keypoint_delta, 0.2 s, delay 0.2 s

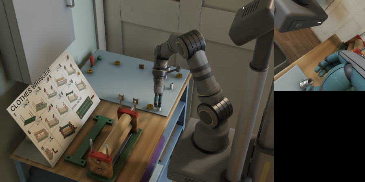R 88 1188 1313, 0 100 0, -24 0 -97, 31, tips 13 17 104, 18 61 105, 4 61 106. Base. Camera 1249, -1 65 76, 100 1 0

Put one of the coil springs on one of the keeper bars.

R499511500499501494502501504t500502500i500498500m500497500 B500500500
